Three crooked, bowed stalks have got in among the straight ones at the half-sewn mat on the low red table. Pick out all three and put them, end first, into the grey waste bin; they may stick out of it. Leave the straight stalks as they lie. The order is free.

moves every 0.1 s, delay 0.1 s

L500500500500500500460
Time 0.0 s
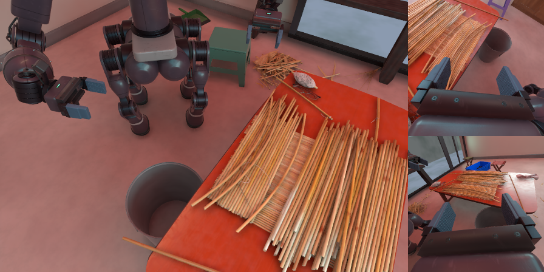C552 R429613370599510487487495401094e343618452 L554617445481550415402495519094e557559564

L502506494502501499460
L506515485505502498460
L508526475508503496500
L507535470511504495460
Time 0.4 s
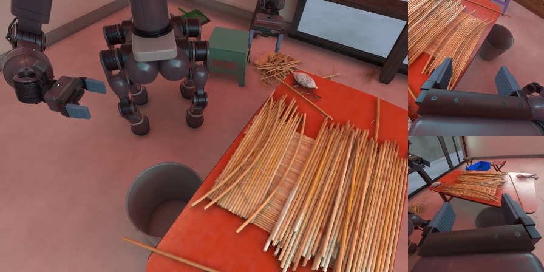C552 R429613370599510487487495401094e343618452 L556621441480554418402496521080e560562561

L503542469512505495467
L499548471513506496500
L492551476513507496500
L486552481513508497500
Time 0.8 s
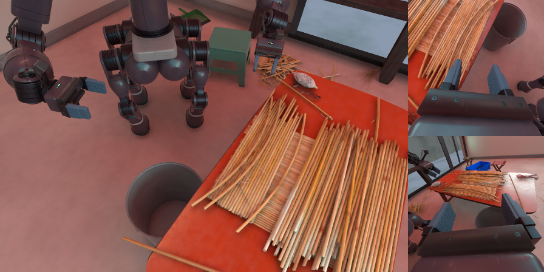C552 R429613370599510487487495401094e343618452 L556639428478568430404498528051e565582547

L480552486512508497500
L474550489511507496500
L471545491509506495500
L472537492508505495500
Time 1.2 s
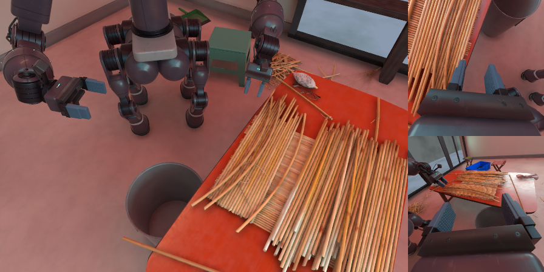C552 R429613370599510487487495401094e343618452 L547660422475580445407498538040e565597533

L477528494506503496500
L483518496504502497500
L490509498502501498500
L496503499
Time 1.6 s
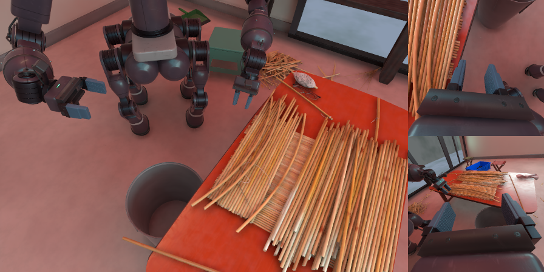C552 R429613370599510487487495401094e343618452 L539671420478585452409500542040e559607526

hold
hold
L502500499
L512501495
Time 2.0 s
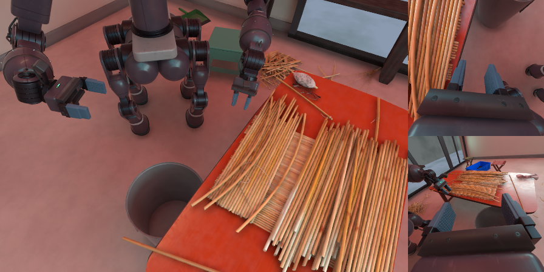C552 R429613370599510487487495401094e343618452 L538671420478585452409500542040e558607525

L523503490
L534505485
L539506482
L539506482
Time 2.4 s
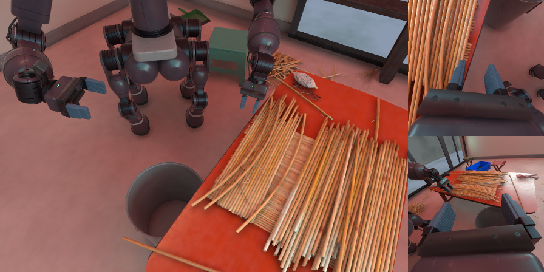C552 R429613370599510487487495401094e343618452 L549672415478585452409500542040e563606521

L534505484
L525503489
L517502493
L508501496
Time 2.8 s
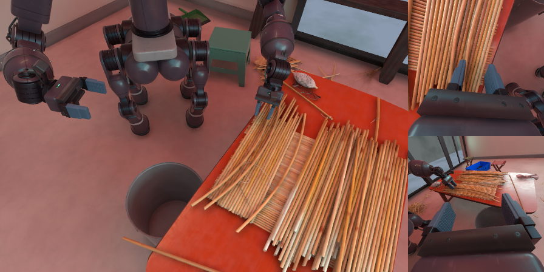C552 R429613370599510487487495401094e343618452 L562674409478585452409500542040e571603513

hold
hold
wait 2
L504505499500500500484
L507511498
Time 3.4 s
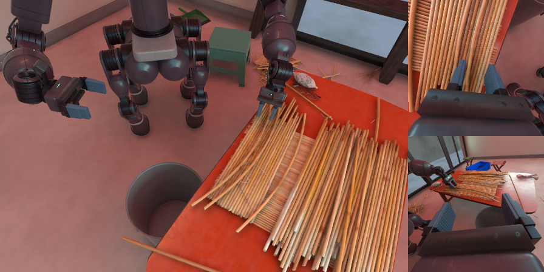C552 R429613370599510487487495401094e343618452 L563674409478585452409500542040e572603512

L508516497
L506518497
L503516498
L501514500
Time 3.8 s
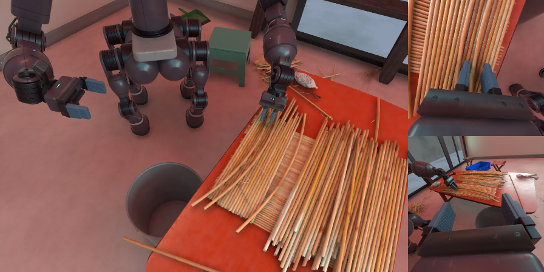C552 R429613370599510487487495401094e343618452 L565680408478585452409500542024e571605509

L500510501
L500506500
L500503500
hold
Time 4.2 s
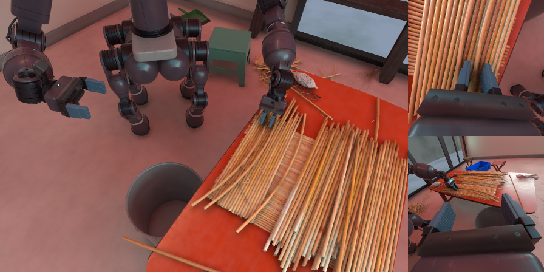C552 R429613370599510487487495401094e343618452 L566684408478585452409500542024e570606508

hold
hold
L500502500500500500476
L500501500
hold
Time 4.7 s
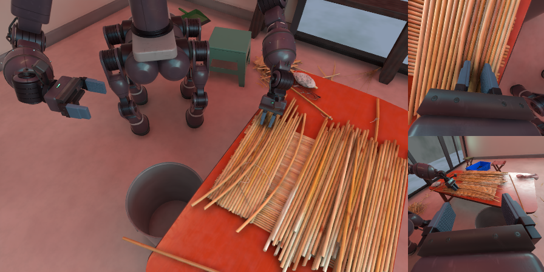C552 R429614370599510487487495401094e343618452 L566684408477585452409500542024e570606508

L500500500
L501494499
L501485500
L500471499
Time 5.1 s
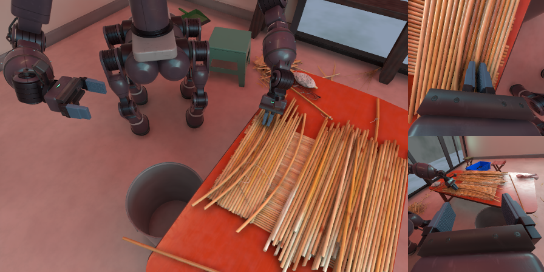C552 R429614370599510487487495401094e343618452 L566683408478585452409500542008e571606508

L500464500
L500467500
L500476500
L500487500
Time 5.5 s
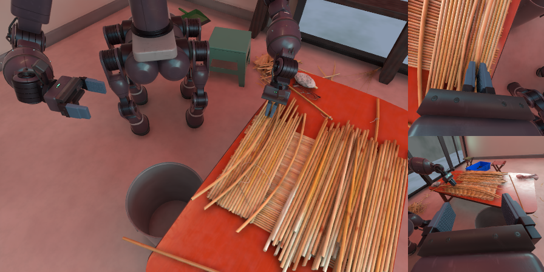C552 R429613370599510487487495401094e343618452 L566669408478585452409500542008e575601511

hold
hold
hold
L489493502503499502500
L477484505506498504500
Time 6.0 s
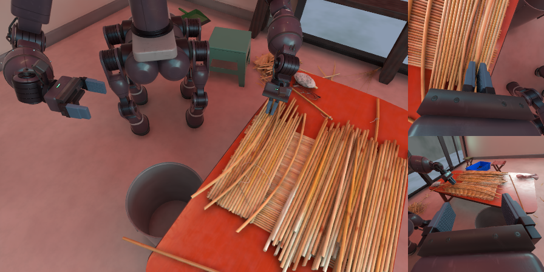C552 R429613370599510487487495401094e343618452 L566667408478585452409500542008e576599512

L467476507509498505500
L462473508511498507500
L457470509512497508500
L454468509513496508500
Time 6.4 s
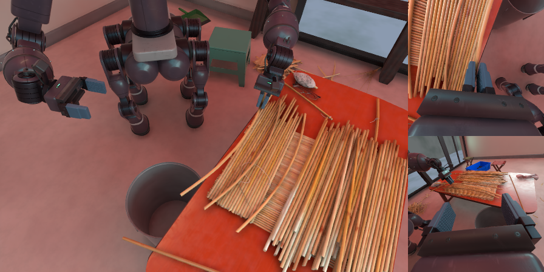C552 R429613370599510487487495401094e343618452 L554659410473588461408489538008e576599513

L453469509514495507500
L452470507515494507500
L452473506516493507500
L452475503517492506500
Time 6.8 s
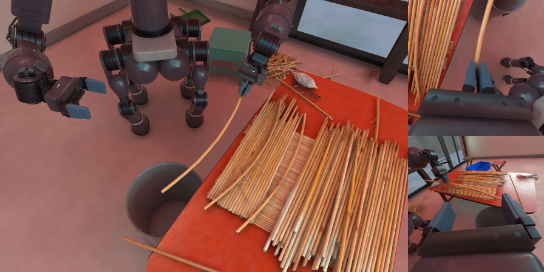C552 R429613370599510487487495401094e343618452 L534646414466591476408473528008e575601508

L453480501517491505500e484524466
L454484498517491503500e479526463
L455490495516491502500
L457495491516490501500
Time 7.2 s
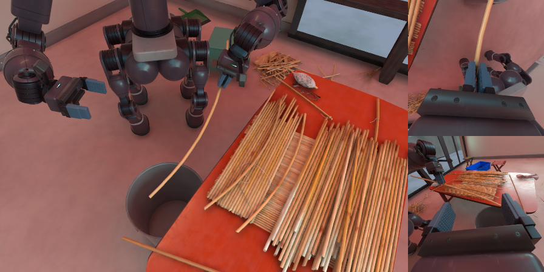C552 R429613370599510487487495401094e343618452 L515637415462592494408462508008e569611495

L459502488516489501500e481516455
L461507485516489499500e490506450
L464513482516489498500e488504451
L465518479516489497500e483503453
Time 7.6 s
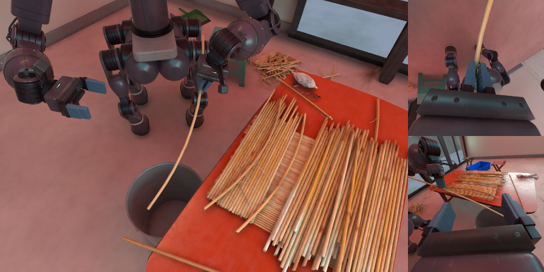C552 R429614370599510487487495401094e343618452 L498638410461592509408463485008e562617476

L466524477515490497500e479504456
L468528474514490496500
L470532474514490495500
L472535473514490494500
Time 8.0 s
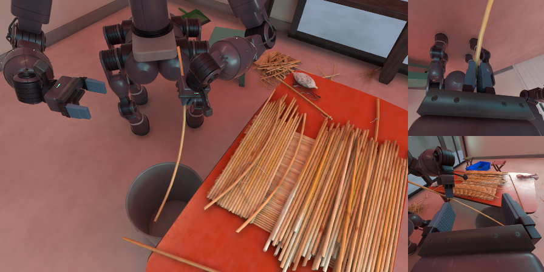C552 R429613370599510487487495401094e343618452 L484647400463590524411473464008e552619458

L474537472513491494500
L476539472512491494500
L478538473511492494500
L481536475510493495500
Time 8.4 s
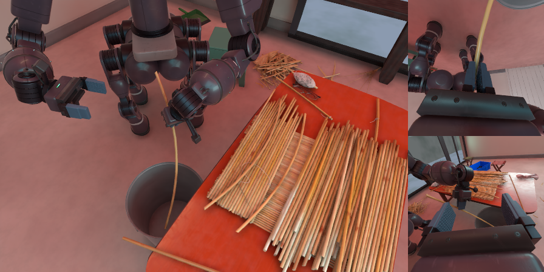C552 R429613370599510487487495401094e343618452 L473662389466586537415489448008e536621444

L484532478509494496500
L487528481507495496500
L490523485505496496500
L493517488504497497500
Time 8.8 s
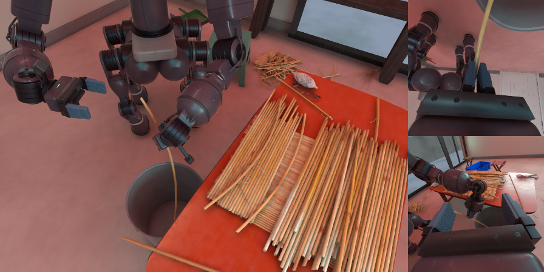C552 R429613370599510487487495401094e343618452 L465676380468582547420502441008e522618432

L495512493
L497507495501499499500
L499504498
hold
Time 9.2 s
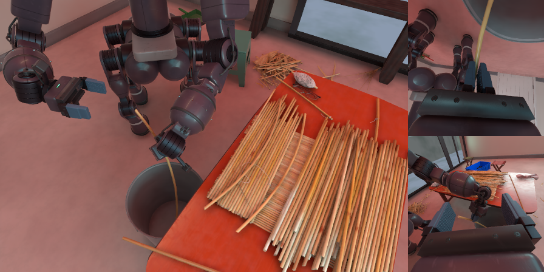C552 R429613370599510487487495401094e343618452 L463682376469581549422507438008e515615426

hold
hold
L500500500500500500532
hold
hold
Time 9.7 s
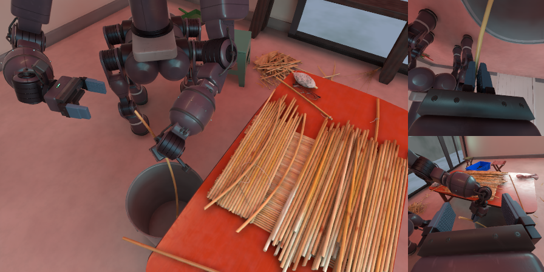C552 R429613370599510487487495401094e343618452 L463682376469581549422508438008e515615426

hold
hold
hold
L501499499
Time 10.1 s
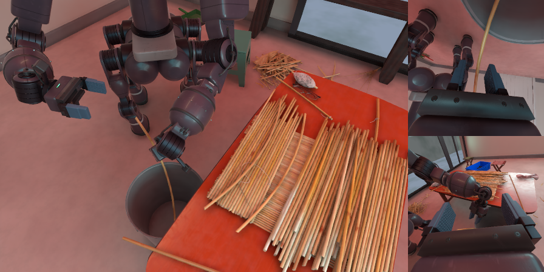C552 R429613370599510487487495401094e343618452 L463682376469581549422508438040e515615426

L503493495
L507486491
L513481491498501500500
L520481493495503499500
